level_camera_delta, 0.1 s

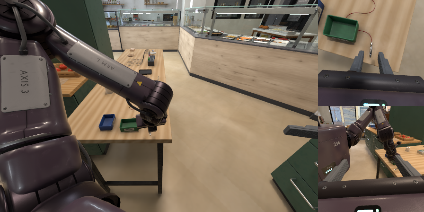R 241 189 103, -96 7 27, 26 -11 96, 110. L -44 420 405, -12 84 53, 98 0 22, 33. Camera 501, 0 61 79, 100 0 0

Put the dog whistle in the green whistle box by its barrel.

R500500500500500500500 L498520510500501500497
